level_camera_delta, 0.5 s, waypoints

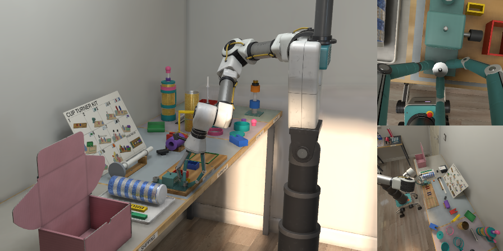R -9 830 1943, -24 97 10, 72 11 68, 21, tips 0 -17 199, 15 8 200, -15 9 199. Base. Camera 869, 0 30 96, 100 0 0

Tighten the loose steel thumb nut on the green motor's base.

R500499499481578508485t500510497i486493495m513492495 B500500500
